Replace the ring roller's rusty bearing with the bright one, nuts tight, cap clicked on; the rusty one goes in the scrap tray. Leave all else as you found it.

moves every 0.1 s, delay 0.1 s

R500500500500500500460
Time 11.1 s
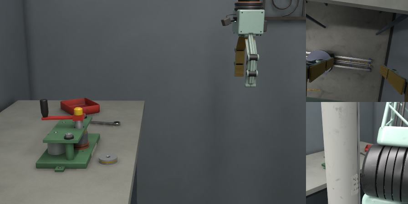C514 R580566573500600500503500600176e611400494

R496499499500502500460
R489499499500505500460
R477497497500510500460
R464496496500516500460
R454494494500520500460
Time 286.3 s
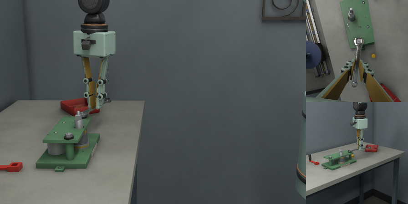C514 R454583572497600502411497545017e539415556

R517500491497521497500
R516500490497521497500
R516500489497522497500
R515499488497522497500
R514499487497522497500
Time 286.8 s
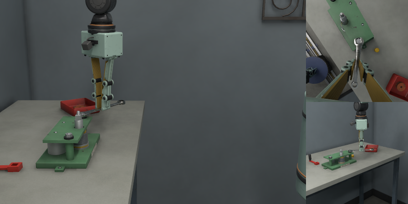C514 R460583568498600502429497570017e541412554

R513499486497522498500
R513500484497522498500
R512500483497522499500
R511500483497523498500
R510499482497523498500
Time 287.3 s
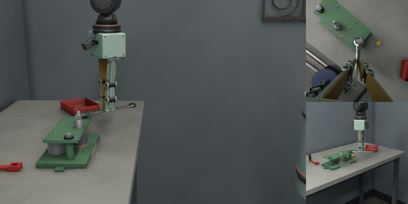C514 R465583563498600502456497590018e543410550

R508500481497522499500
R507500480497522499500
R506500479497523499500
R505500480497522499500
R503500485497515499500
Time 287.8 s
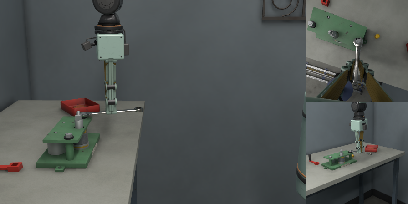C514 R467583556499600503489497599018e544408546

hold
R502500492
hold
hold
R502500491497506500500
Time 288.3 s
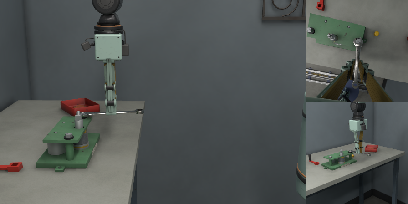C514 R468583554500600502495498600018e544408546

R502500490497507500500
R502499489497508499500
R501499489497508499500
R501500490497507500500
R501500490497507500500
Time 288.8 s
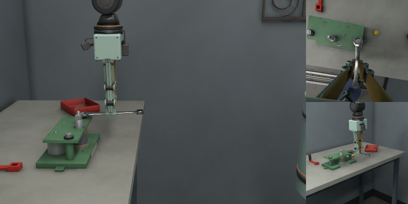C514 R468583553500600502500498600018e544408545

R501500490497508500500
R501500489497508500500
R501500489497507500500
R501500490497507500500
R500500490497507500500
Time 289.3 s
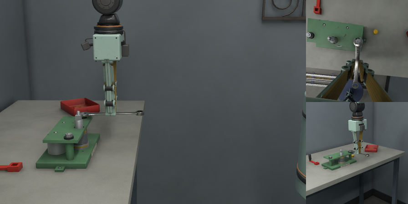C514 R468583552500600502505498600018e544408544

R500500489497508500500
R500500489497508500500
R500500489497508500500
R500500489497508500500
R500500499500500500500
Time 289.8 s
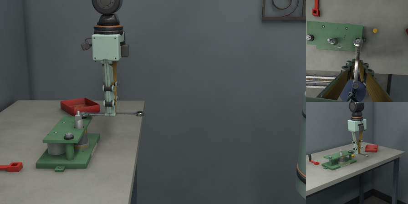C514 R468583551500600502510498599018e544408544

hold
hold
hold
hold
hold
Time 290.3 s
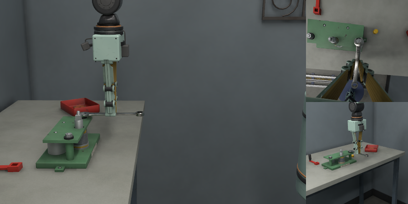C514 R468583551500600503506497600017e544408543

R500500500498500500500
R500500502497496500500
R502500503497495500500
R505500504498495499500
R510499504
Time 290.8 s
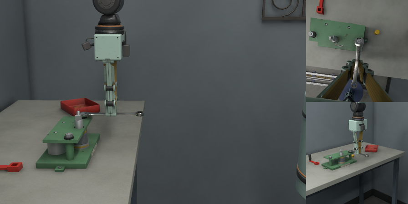C514 R468583552500600499501501600017e544408546

R513497504
R510486502501499501500
R503476498501497500500
R496468488500490499500
R491468478500481499500
